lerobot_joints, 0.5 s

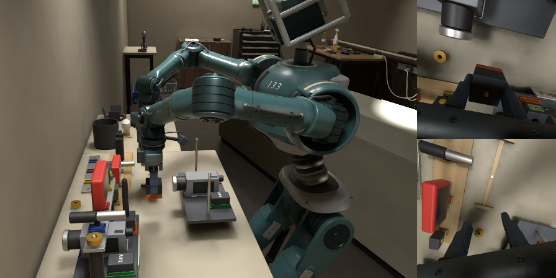R joints 106 41 -112 102 -79 76 119, 461 -179 145, -1 2 -100, -88 -47 0, 50. L joints 107 18 -118 96 104 -67 69, 454 56 115, 1 0 -100, 2 100 0, 45. Torso joints 404. Base. Camera 480 1034 628, -17 -92 -35, -99 17 4
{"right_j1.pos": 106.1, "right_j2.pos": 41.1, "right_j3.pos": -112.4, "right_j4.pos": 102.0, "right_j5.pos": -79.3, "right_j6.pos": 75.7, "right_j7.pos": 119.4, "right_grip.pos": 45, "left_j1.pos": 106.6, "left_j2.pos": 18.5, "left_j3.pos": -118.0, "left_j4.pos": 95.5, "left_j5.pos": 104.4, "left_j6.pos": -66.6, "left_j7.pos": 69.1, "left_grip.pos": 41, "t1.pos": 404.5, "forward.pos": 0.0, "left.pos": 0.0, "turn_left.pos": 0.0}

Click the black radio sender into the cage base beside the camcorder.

{"right_j1.pos": 106.1, "right_j2.pos": 41.1, "right_j3.pos": -112.4, "right_j4.pos": 102.0, "right_j5.pos": -79.4, "right_j6.pos": 75.7, "right_j7.pos": 119.4, "right_grip.pos": 45, "left_j1.pos": 114.6, "left_j2.pos": 16.3, "left_j3.pos": -103.4, "left_j4.pos": 104.1, "left_j5.pos": 111.7, "left_j6.pos": -78.6, "left_j7.pos": 24.3, "left_grip.pos": 31, "t1.pos": 404.9, "forward.pos": -0.2, "left.pos": 0.0, "turn_left.pos": 0.0}
